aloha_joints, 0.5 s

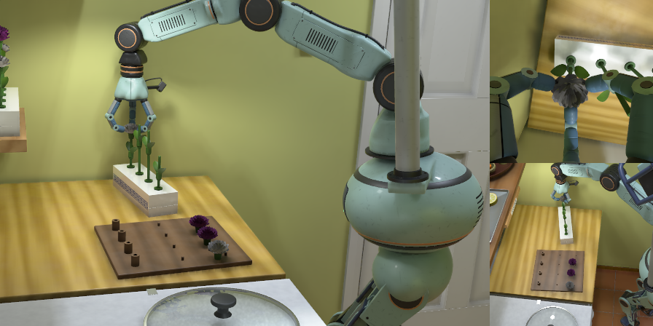R joints -8 53 51 -1 68 -107, 651 91 160, 0 0 -100, -43 90 0, 40, tips 0 -30 132, 23 14 132, -24 13 132. Torso joints 286. Base. Camera -255 1771 661, 31 -90 -29, -94 -34 6
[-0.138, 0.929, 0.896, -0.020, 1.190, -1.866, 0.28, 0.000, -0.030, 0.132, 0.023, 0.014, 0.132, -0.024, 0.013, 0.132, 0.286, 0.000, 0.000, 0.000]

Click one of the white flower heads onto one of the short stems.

[-0.137, 0.946, 0.898, -0.021, 1.174, -1.866, 0.17, 0.000, -0.022, 0.129, 0.013, 0.008, 0.128, -0.013, 0.007, 0.127, 0.285, 0.000, 0.000, 0.000]
